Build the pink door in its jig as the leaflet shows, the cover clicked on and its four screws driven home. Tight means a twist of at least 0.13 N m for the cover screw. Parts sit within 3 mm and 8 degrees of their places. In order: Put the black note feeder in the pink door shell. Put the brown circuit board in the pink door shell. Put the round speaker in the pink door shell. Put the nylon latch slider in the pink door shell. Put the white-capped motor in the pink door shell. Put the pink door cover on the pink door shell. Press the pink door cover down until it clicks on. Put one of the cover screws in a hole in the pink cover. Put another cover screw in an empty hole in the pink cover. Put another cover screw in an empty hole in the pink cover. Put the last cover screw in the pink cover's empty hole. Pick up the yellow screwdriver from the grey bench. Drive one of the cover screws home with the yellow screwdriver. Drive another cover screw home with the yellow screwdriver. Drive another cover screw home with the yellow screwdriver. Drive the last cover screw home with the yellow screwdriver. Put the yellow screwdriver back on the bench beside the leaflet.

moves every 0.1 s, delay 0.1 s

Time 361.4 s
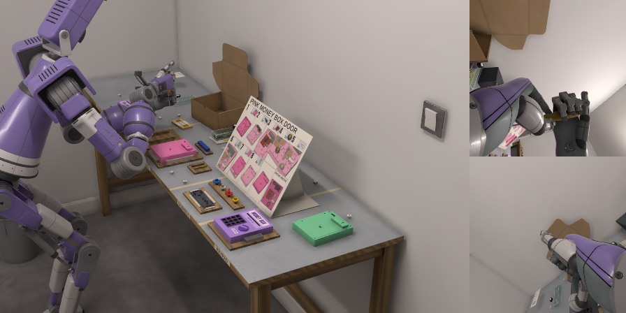C526 R425709871473502596596494527000t564596580i522553578m505553581r488549576e407751755 L433723860517440422403504476001t515464624i516442626m506455563r490457556e334766862

Ri501500500m500500499r501500500
Rt498501500i500500499m500500499r500500499
Rt497502500i500500498m500500498r500500498 Lt503485495i502516494
R500500500500500500500t496502499i500500496r499500497 Lt503488496i502513495
Rt496502499i500500495m500500495r500500496
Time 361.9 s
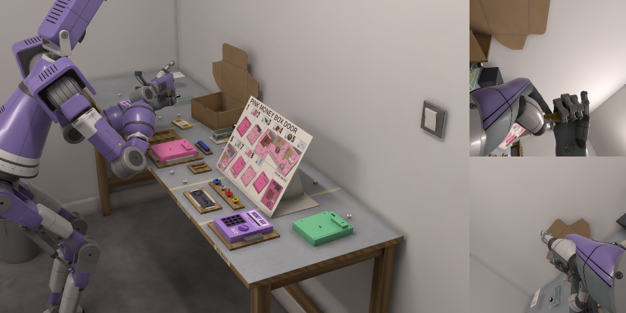C526 R425709871473502596596494527000t563597580i523550572m505550574r488547569e407751755 L433723860517440422403504476001t514465624i516443626m506455563r490457555e334766862

Ri500500495m500500495r500500496
Rt497501500i500500495m500500494r500500495 Li502512496
Ri500500496
Rt501500500i500501496m500501496r500500497 Lt504485495i502512495
Rt504498501i500501495m500501494r500501495 Lt505482494i503515494
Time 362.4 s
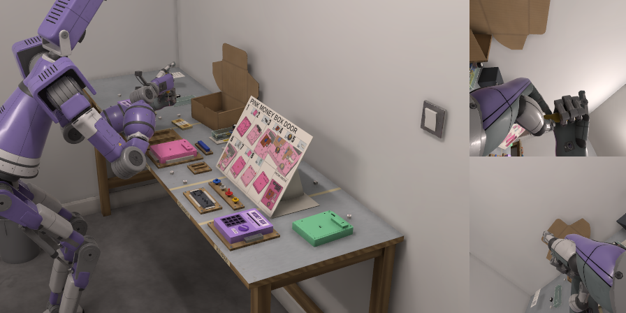C526 R425709871473502596596494527000t558598579i523549566m505549567r488547564e407751755 L433723860517440422403504476002t514466624i516444625m506455563r490457556e334766862

Rt506497501i500501495 Lt505478492i503519492
Ri500501495m500501494r500501496 Lt506475490i504521490
Ri500501495m500501494r500501496 Lt506472488i504523489
Lt507471487i505523488
R500500499499500500500i501501495m500501494r499501496 Li504523489
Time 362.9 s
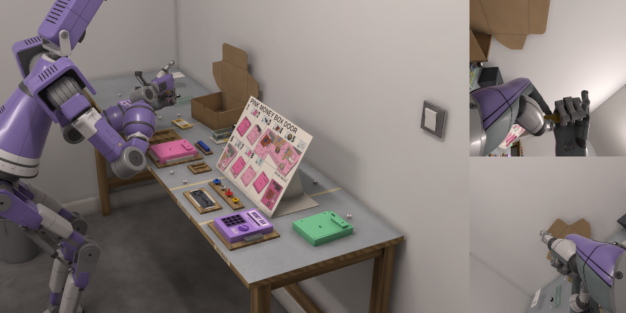C526 R425709871473501596596494527000t565595580i522547562m505546563r488546560e407751755 L433723860517440422403504476001t514466624i517445625m506455563r490457556e334766862

Rr499501496 Li504523489
Ri500501495m500502494
Rm500502495r500501496
Ri500502495m500502495
Ri501502495m500502495r500501496 L500500500
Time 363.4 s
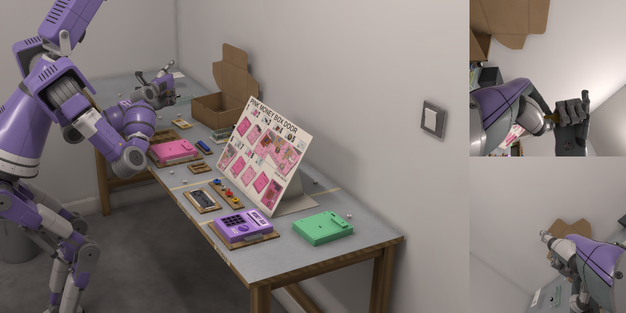C526 R425709871472501596596494528000t565595580i522546561m505544558r487545559e408751755 L433723860517440422403504476001t513466624i516446625m506455563r490457556e334766862

Ri501502495
Ri500502495r500502496
Rm500503497r500502496 Lt509471488i504521490
Lt508474490i504518492
Rr500502496 Lt503489497i501508497
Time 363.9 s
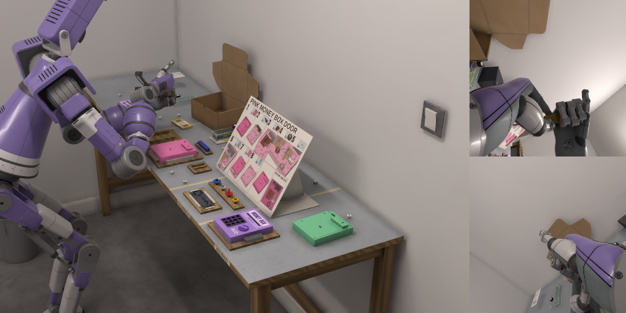C526 R425709871472501596596494528000t566595580i523544560m505544554r488544556e408751755 L433723859517440422403504476002t513467624i516446625m506455563r490457555e334766862

Lt500500499i500499500
Rr500502496 Lt500501500
Lt501500499i500497500
Rr500502496 Lt501500499i500497500
Lt501501499i499494500m500500501
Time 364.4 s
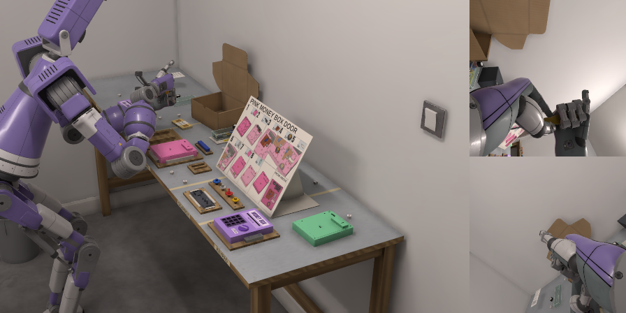C526 R425710871473502596596494527000t566595580i522544559m505543553r488543554e408751755 L433723860517440422403503476007t513471624i517445624m506455563r490457556e334766862

Rr500502496 Lt502507500i499488501m500499504r500502505
Lt502508500i499488501m500501506r500503506
Lt501504501m500502508r500503507
Rr499502496 Lr500501506
Lt500498500m500500502
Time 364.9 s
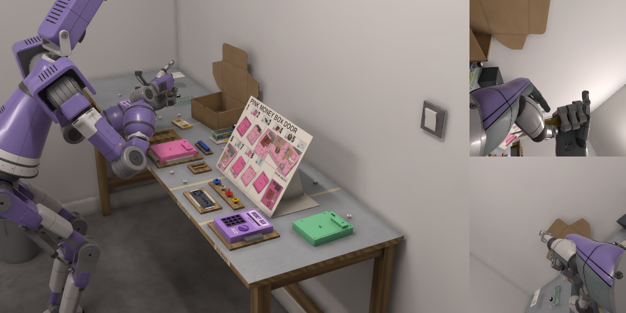C526 R425709871473502596596494527000t566595580i522544559m505543552r488542552e408751755 L433723860517440422403504476020t515478624i515431625m506456569r490460561e334766862

Lm500500502
Rr500502496 Lm500500502
L500500501r500500501
L498499509m500500502e498499510
L496499521500501500500e496497522
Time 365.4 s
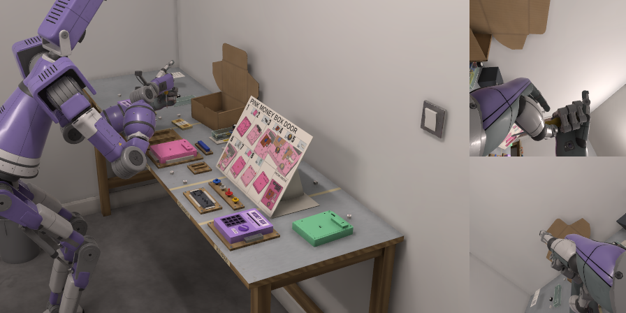C526 R425709871473502596596494527000t566595580i522544559m505542551r488542550e408751755 L433722860517440422403504476018t515476624i515430625m507457573r490460566e334766864

L496500528503502500500e498493533
L496502529507504498500e501488540
L497505521514508497500
L499508513520511495500
L501511507524513494500
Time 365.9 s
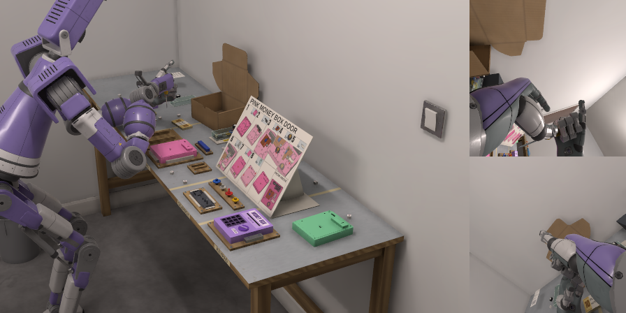C526 R425709871473502596596494527000t566595580i522544559m505542551r488542550e408751755 L431724872508452413401509486018t515476624i515430625m507457574r490460566e337759882

R500500499 L502512505526513494500
R497506493 L502512503526514494500
R494514485 L501512502526514495500
R491521476500500501500 L501512501526514494500
R489525471 L502512501526513494500
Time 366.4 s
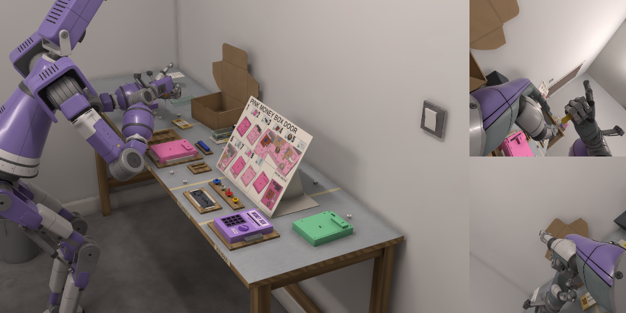C526 R424713867473502596596494527000t566595580i522544559m505542551r488542550e403753748 L430732874481496402404520518018t515476624i515430625m507457574r490460566e351744896

R488528469501500501500 L502511501526513494500
R488528469501500501500 L501511500526514494500
R490526476500500501500 L501512499526514494500
R493523483 L501512499526514494500
R496520491500500501500 L501512499526514494500
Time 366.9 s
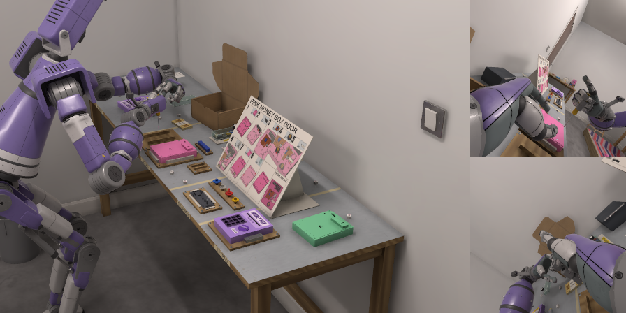C526 R418727852473501596596496527000t566595580i522544559m505542551r488542550e389754731 L430740874460543419414514549018t515476624i515430625m507457574r490460566e363729900

R498519496 L501512498526514494500
R500517499 L501513498526513494500
R500515500 L500513498526513493500
R500510500 L500513498526514493500
L499514497525514494500
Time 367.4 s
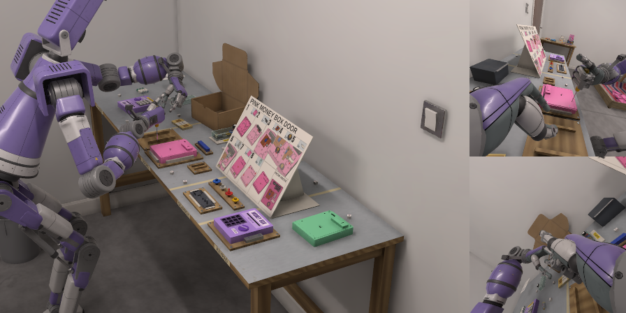C526 R417736850473501596596497527000t566595580i522544559m505542551r488542550e384755729 L430748875452575455428496570018t515476624i515430625m507457574r490460566e367723900

L499514497525513494500
L499514497525513494500
L499515497526514494500e502495501
L499515496525514494500
L498515497524513494500
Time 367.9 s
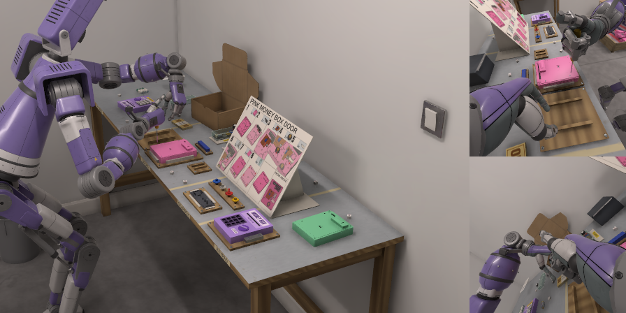C526 R417737850473501596596497527000t566595580i522544559m505542551r488542550e384756729 L430757876457590512447464577018t515476624i515430625m507457574r490460566e369720899

L498515497523512494500
L499512498519510495500
L499508498513507497500
L499505499506504499500
hold
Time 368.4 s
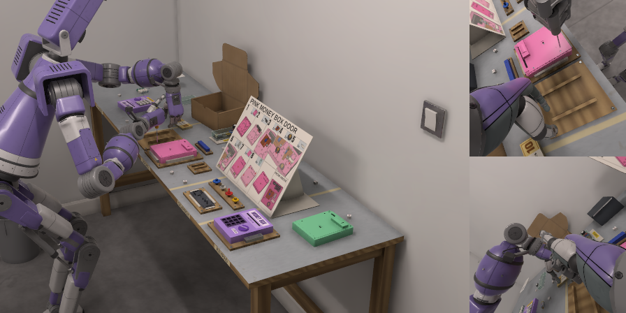C526 R417737850473501596596497527000t566595580i522544559m505542551r488542550e384756729 L429763876469583547457444570018t515476624i515430625m507457574r490460566e370721899

L500500500500500500500
hold
R500500500500499500500
R495500499500490499500
R489500497501479498500
R490500493501474498500
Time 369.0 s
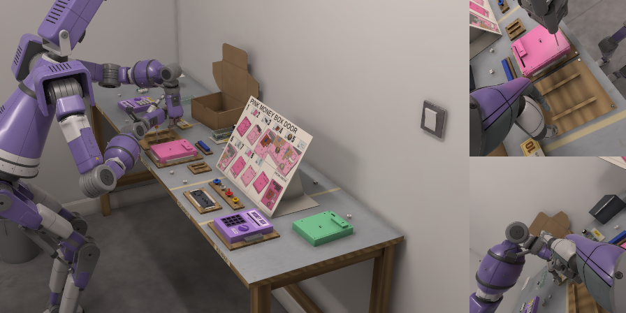C526 R416737850468501595595496532000t566595580i522544559m505542551r488542550e388753727 L429763876470582549457443570018t515476624i515430625m507457574r490460566e370721898

R493500491500474499500
R495500490499475500500e552439499
R495500490499475500500
R493500488500470500500 L500500500
R494499486500463500500
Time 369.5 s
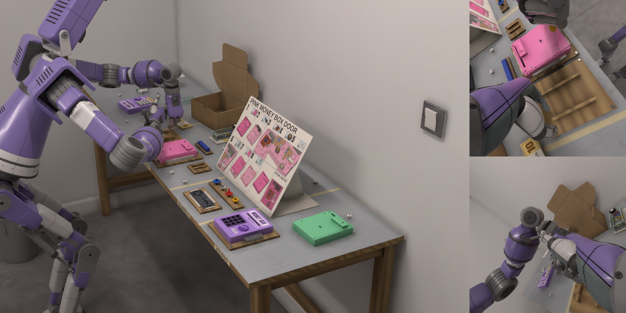C526 R409737845426500567567494574000t566595580i522544559m505542551r488542550e419720725 L429763876470582549457443570018t515476624i515430625m507457574r490460566e370721899

R494501484499459499500
R496504484499463499500
R498505487499470499500
R499503493499483499500
hold
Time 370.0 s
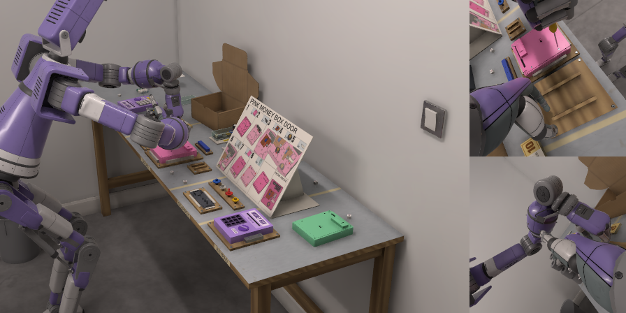C526 R407738836401501517517494598000t566595580i522544559m505542551r488542550e428714739 L429763876470582549457443570018t515476624i515430625m507457574r490460566e370721898

R500500499500498500500
hold
hold
hold
hold
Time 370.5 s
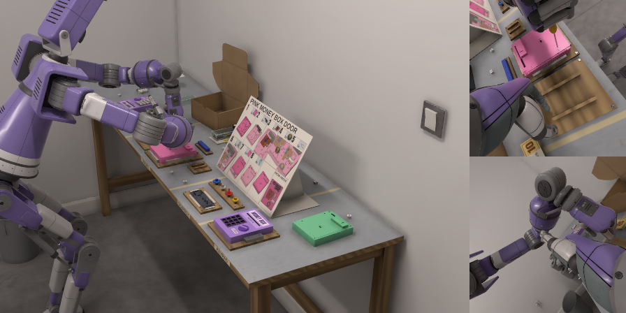C526 R407738835401501511511495599000t566595580i522544559m505542551r488542550e429713742 L429763876470582549457443570018t515476624i515430625m507457574r490460566e370721898

R499501501
R498502501
hold
R499501500
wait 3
R501501499
R501503499
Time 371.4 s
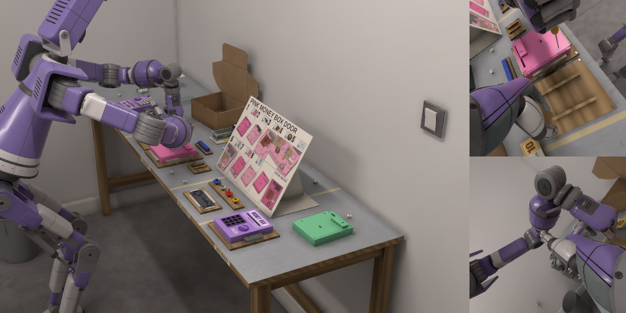C526 R406739835401501511511495599000t566595580i522544559m505542551r488542550e429714742 L429763876470582549457443570018t515476624i515430625m507457574r490460566e370721898

R500504499
R500504500
R500504500
R500500500
Rr500503497
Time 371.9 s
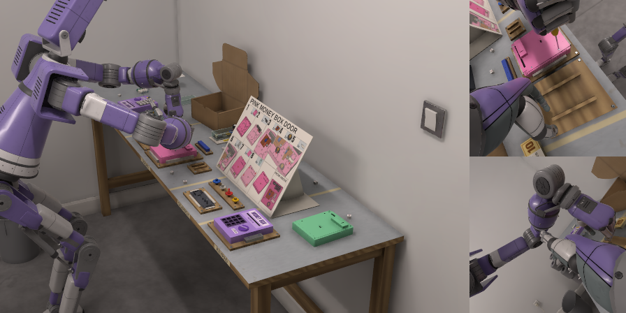C526 R406740835401502511511494599000t566595580i523544559m505542551r488542549e429714742 L429763876470582549457443570018t515476624i515430625m507457574r490460566e370721898

hold
hold
hold
hold
R500497500
R500495500
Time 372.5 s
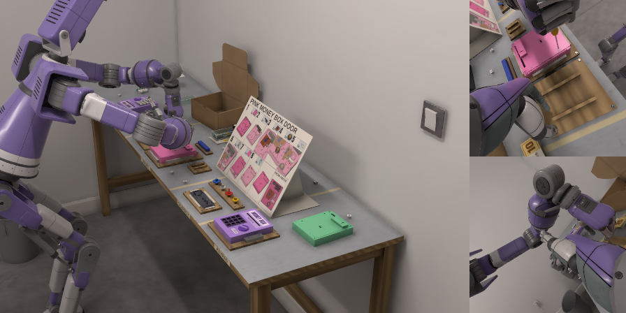C526 R406740835401501511511495599000t566595580i523544559m505542551r488542549e429714742 L429763876470582549457443570018t515476624i515430625m507457574r490460566e370721898

R500497501
R500501501
hold
hold
hold
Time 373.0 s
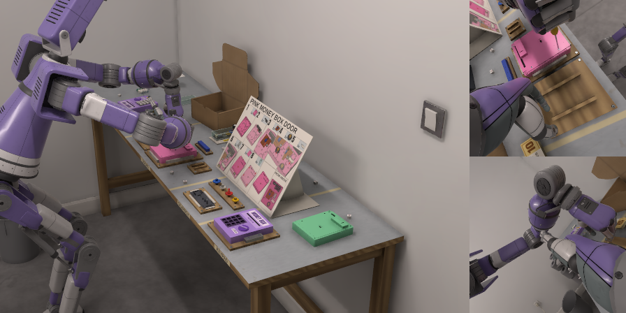C526 R406739835401501511511495599000t566595580i523544559m505542551r488542549e429714742 L429763876470582549457443570018t515476624i515430625m507457574r490460566e370721898

R500501499
R500503499501500501500
R498507499
R496509501500501500500
R497509504499507500500r500503497
R500508506499515501500
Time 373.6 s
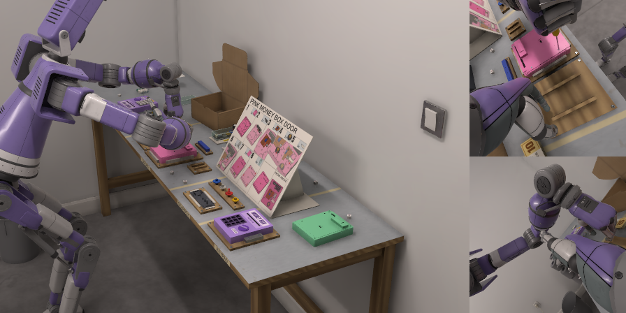C526 R405740836401503515514493599000t566595580i523544559m506542551r488542549e428715741 L429763876470582549457443570018t515476624i515430625m507457574r490460566e370721898

R502507508500521503500
R503507510500525504500
R505507512500530504500
R506507512500532504500
R508507510500531504500
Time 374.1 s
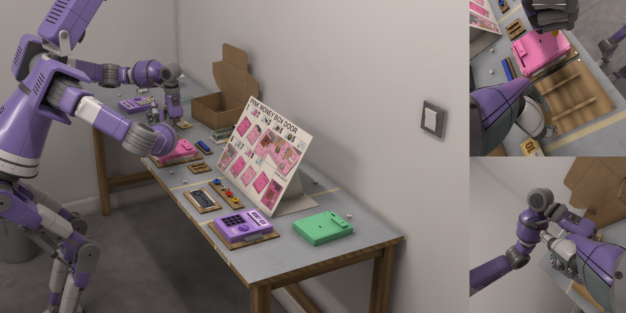C526 R407741843415503552552492585000t566595580i523544559m506542551r488542548e423718731 L429763876470582549457443570018t515476624i515430625m507457574r490460566e370721898

R508507509500527504500
R507507508500525504500
R507507508501524504500
R509506507501525504500
R510507506501525504500
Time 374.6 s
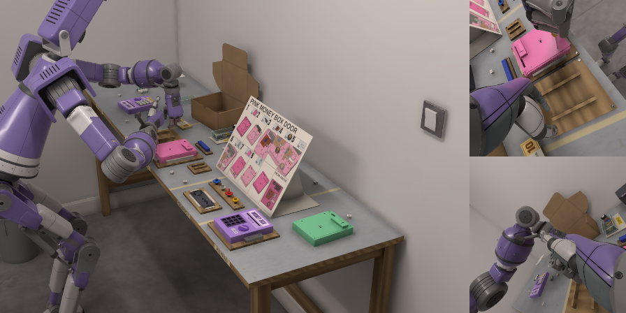C526 R411741849447503584584491553000t566595580i523544558m506542551r488542548e406736723 L429763876470582549457443570018t515476624i515430625m507457574r490460566e370721899

R511507505501526504500
R512507504502526504500e423551533
R511507503502521504500e435535532
R507507501501513503500e459519521
hold
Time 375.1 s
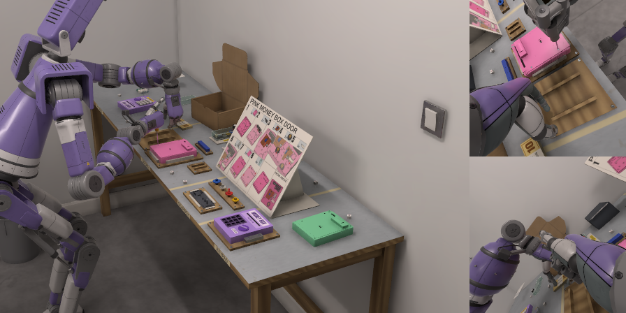C526 R418740852483502599598492517000t566595580i523544558m506542551r488542548e372763736 L429763876470582549457443570018t515476624i515430625m507457574r490460566e370721898

R501507500502502503500
hold
R501505499
R502498499
R500493498502495502500
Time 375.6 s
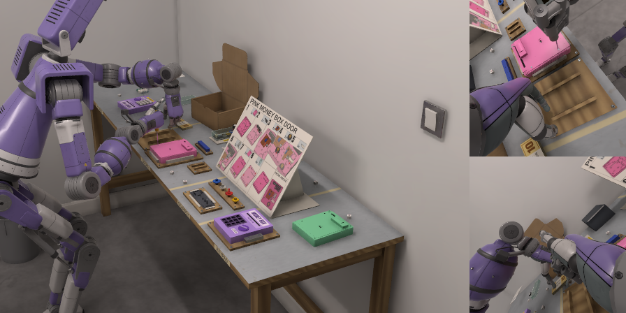C526 R419740852485502599599493515000t566595580i523544558m505542551r488542548e371763736 L429763876470582549457443570018t515476624i515430625m507457574r490460566e370721898

R494492497502483501500
R489497495501475501500
R491500493500474501500
R494500492500477501500
R495500492500478500500
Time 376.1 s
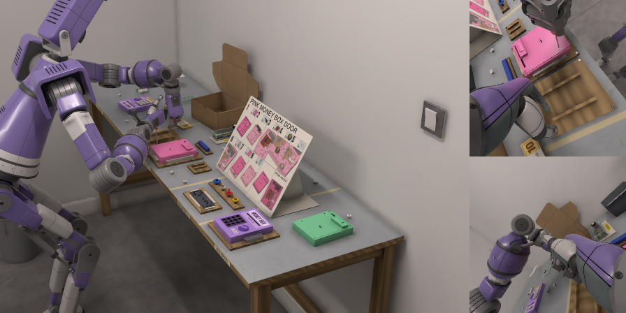C526 R413738849453500588588494547000t566595580i523544558m505542551r488542548e395747725 L429763876470582549457443570018t515476624i515430625m507457574r490460566e370721898

R495501492500478500500
R495501491499477500500e540450509
R494500489499473500500e534457516
R493500487499469500500e530463522
R494500487499467499500
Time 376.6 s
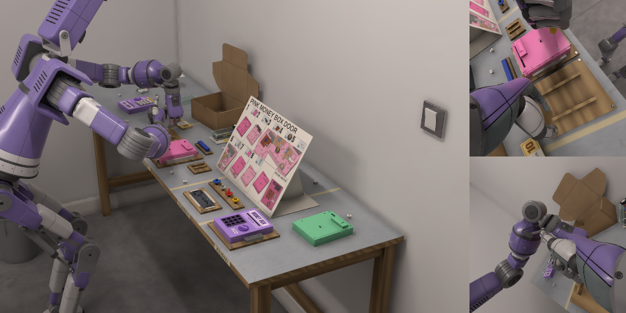C526 R408738843417499556556494583000t566595580i523544558m505542551r488542548e422716728 L429763876470582549457443570018t515476624i515430625m507457574r490460566e370721898

R495502486499466499500
R496504486499466499500
R497503488499473500500
R499502495500487500500
hold
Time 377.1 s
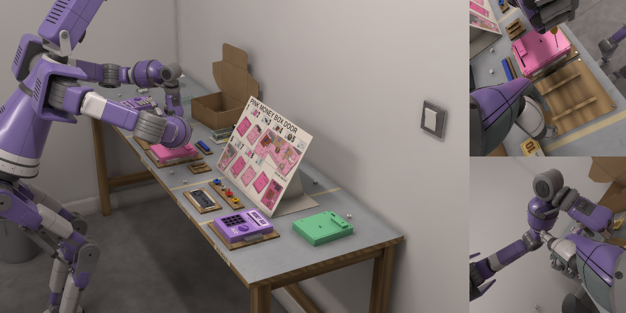C526 R406739835401500512512495599000t566595580i523544558m505542551r488542548e430712743 L429763876470582549457443570018t515476624i515430625m507457574r490460566e370721898

R499500500500499499500
hold
R500500500
hold
R501500500501500501500
R500503500501500502500
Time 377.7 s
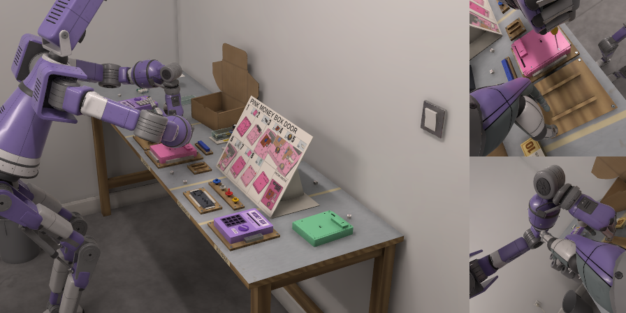C526 R406739835401501511511495599000t566595580i523544558m505542551r488542548e430711743 L429763876470582549457443570018t515476624i515430625m507457574r490460566e370721898

R498507501
R497508502500504500500
R498508505500511500500
R501507508500518502500
R503506510500523503500
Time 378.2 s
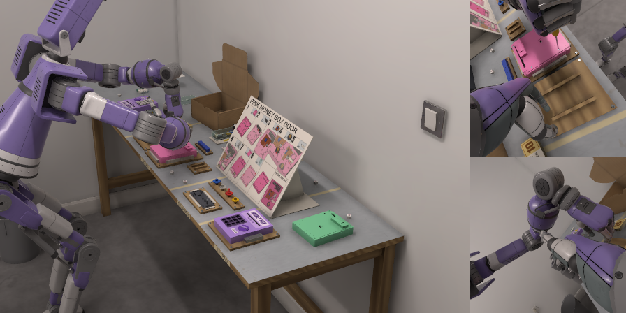C526 R405740837402502521521493598000t566595580i523544559m506542551r488542548e428713739 L429763876470582549457443570018t515476624i515430625m507457574r490460566e370721898

R504506511500527503500
R505504513500532504500
R506505512500531504500
R506505509500527503500
R506505508500523503500e472534486
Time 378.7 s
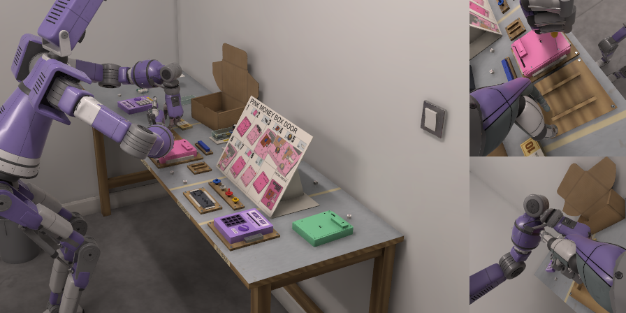C526 R409741845424501565565492576000t566595580i523544559m506542551r488542548e418723726 L429763876470582549457443570018t515476624i515430625m507457574r490460566e370721898

R506505508501522503500e465543490
R506505508501522503500e452556495
R506504506501521503500
R507505505501521503500
R509505505502522503500e424558523
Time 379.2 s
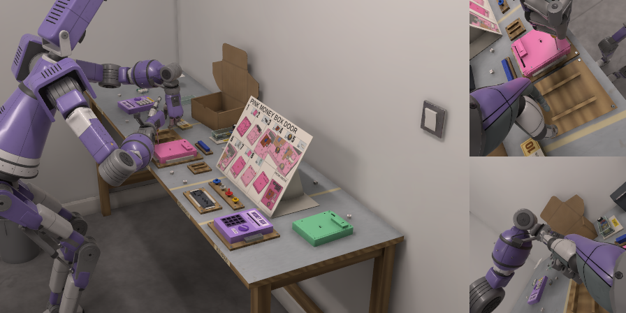C526 R413741850453501588588491547000t566595580i523544559m506542551r488542548e393749725 L429763876470582549457443570018t515476624i515430625m507457574r490460566e370721899

R510505504501523503500e424548532
R511505504501523503500e426539539
R508506502501516503500
hold
hold
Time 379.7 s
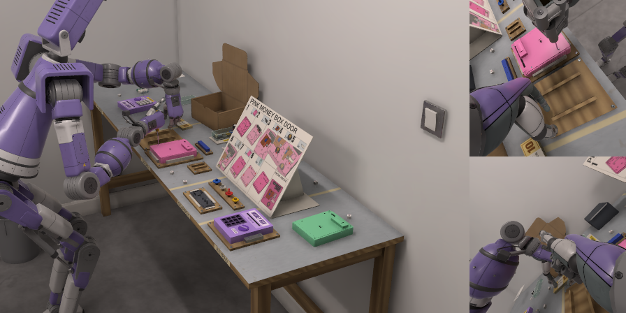C526 R419741852484501599598492516000t566595580i523544559m506542551r488542548e367764739 L429763876470582549457443570018t515476624i515430625m507457574r490460566e370721898

hold
R501498499
R502492498502498503500
R496491497503487502500
R489495496502476501500
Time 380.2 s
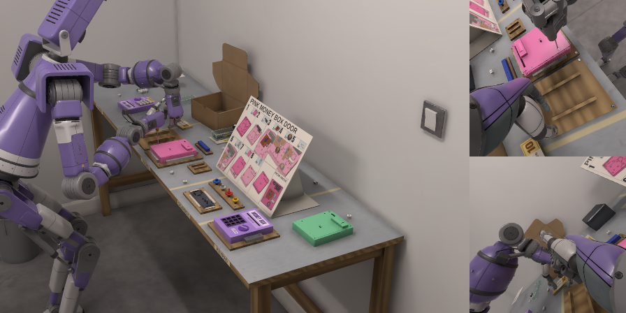C526 R419738852481500598598494519000t566595580i523544559m505542551r488542548e374762735 L429763876470582549457443570018t515476624i515430625m507457574r490460566e370721898

R490499493501474500500
R494501492500477501500
R495501492500480501500e566434486
R495500492500481500500e552441497
R494500492499480499500e542448506
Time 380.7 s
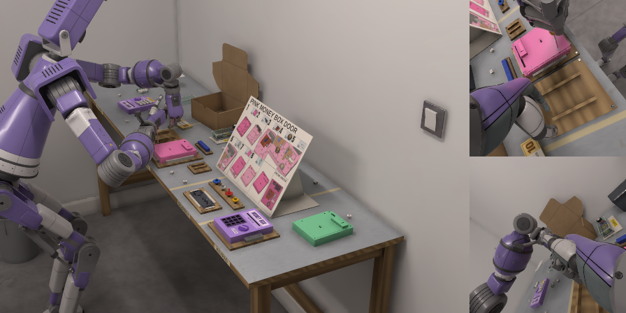C526 R412738848443498582582494557000t566595580i523544559m505542551r488542548e411731723 L429763876470582549457443570018t515476624i515430625m507457574r490460566e370721898

R494500492499477500500e536454512
R494500489500471500500
R494501487500467500500
R494501486499466499500
R494502486499466499500
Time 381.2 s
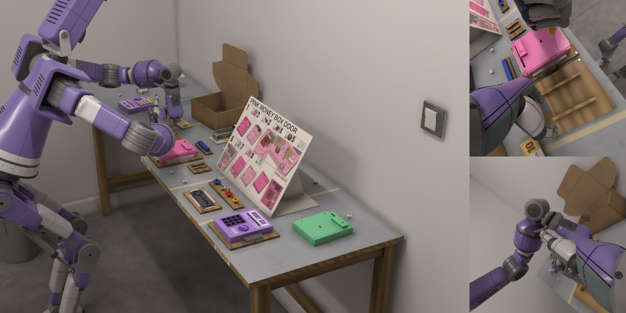C526 R408738841412497547547493588000t566595580i523544559m505542551r488542548e426713733 L429763876470582549457443570018t515476624i515430625m507457574r490460566e370721898

R496503487499468499500
R498503492499479499500
R499501497
R499500499500498500500
hold
